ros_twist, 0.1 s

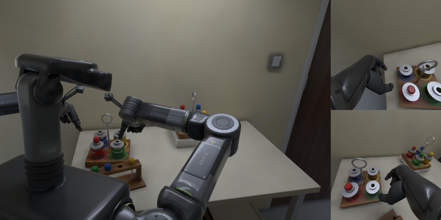R 530 98 162, 4 43 -90, 100 -7 1, 29, tips 15 16 124, 15 77 126, 6 44 74, -10 40 66, -21 39 60. L 506 304 169, 26 -27 -93, -73 -68 0, 29, tips 15 -16 124, 16 -77 126, 6 -44 74, -10 -40 66, -22 -39 60. Base. Camera -221 -315 649, 87 28 -41, 32 -95 3

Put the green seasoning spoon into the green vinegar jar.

right_twist: {linear: {x: -0.223, y: 0.032, z: -0.009}, angular: {x: -0.11, y: 0.00, z: -0.01}}
right_gripper: {position: 0.029}
right_thumb: {thumb_x: 0.000, thumb_y: 0.000, thumb_z: 0.000}
right_index: {index_x: 0.000, index_y: 0.000, index_z: 0.000}
right_middle: {middle_x: 0.000, middle_y: 0.000, middle_z: 0.000}
right_ring: {ring_x: 0.000, ring_y: 0.000, ring_z: 0.000}
right_little: {little_x: 0.000, little_y: 0.000, little_z: 0.000}
left_twist: {linear: {x: 0.000, y: 0.028, z: 0.000}, angular: {x: -0.01, y: 0.02, z: -0.08}}
left_gripper: {position: 0.029}
left_thumb: {thumb_x: 0.000, thumb_y: 0.000, thumb_z: 0.000}
left_index: {index_x: 0.000, index_y: 0.000, index_z: 0.000}
left_middle: {middle_x: 0.000, middle_y: 0.000, middle_z: 0.000}
left_ring: {ring_x: 0.000, ring_y: 0.000, ring_z: 0.000}
left_little: {little_x: 0.000, little_y: 0.000, little_z: 0.000}
cmd_vel: {linear: {x: 0.000, y: 0.000}, angular: {z: 0.00}}
